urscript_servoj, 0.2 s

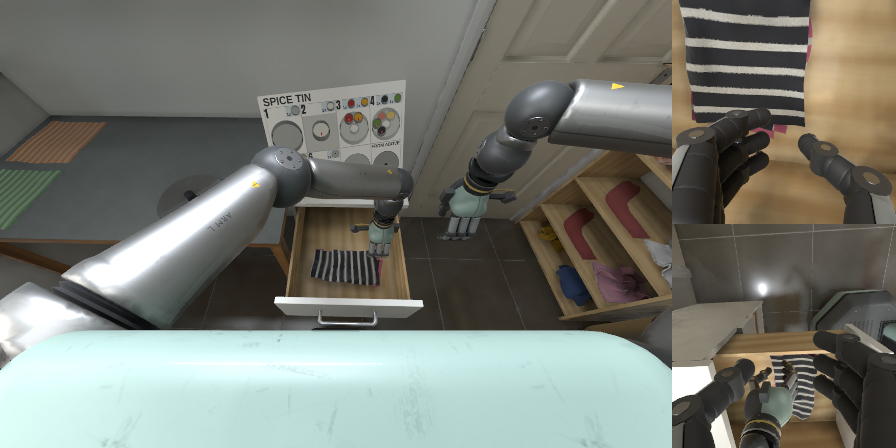R joints 114 57 -118 124 -77 6 -26, 435 -291 876, 1 0 -100, -100 0 -1, 52, tips 0 -36 144, 23 34 147, 0 34 147, -23 34 147. L joints 79 -20 -120 54 -64 11 -14, 468 -140 666, -8 1 -100, 100 -3 -8, 25, tips 0 22 145, 23 -20 146, 0 -21 146, -23 -20 146. Torso joints 661. Base. Head 0 58. Camera 124 -3 1373, 53 0 -85, 0 -100 0
servoj([1.9886, 1.0023, -2.0567, 2.1637, -1.3424, 0.0994, -0.4554]) # right
rq_move(150) # right
set_thumb([0.000, -0.036, 0.144]) # right
set_index([0.023, 0.034, 0.147]) # right
set_middle([0.000, 0.034, 0.147]) # right
set_ring([-0.023, 0.034, 0.147]) # right
servoj([1.3829, -0.3497, -2.0963, 0.9363, -1.1143, 0.1962, -0.2387]) # left
rq_move(205) # left
set_thumb([0.000, 0.022, 0.145]) # left
set_index([0.023, -0.020, 0.146]) # left
set_middle([0.000, -0.021, 0.146]) # left
set_ring([-0.023, -0.020, 0.146]) # left
set_torso([0.661])
set_base([0.000, 0.000, 0.0000])
set_head([0.0002, 1.0120])

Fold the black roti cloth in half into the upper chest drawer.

servoj([1.9879, 1.0013, -2.0570, 2.1630, -1.3420, 0.0994, -0.4549]) # right
rq_move(148) # right
set_thumb([0.000, -0.036, 0.145]) # right
set_index([0.023, 0.034, 0.146]) # right
set_middle([0.000, 0.034, 0.146]) # right
set_ring([-0.023, 0.035, 0.146]) # right
servoj([1.3408, -0.3793, -2.1301, 0.8661, -1.0906, 0.2012, -0.2625]) # left
set_index([0.023, -0.021, 0.147]) # left
set_middle([0.000, -0.020, 0.146]) # left
set_ring([-0.023, -0.021, 0.147]) # left
set_base([0.000, 0.000, 0.0001])
set_head([0.0020, 1.0116])
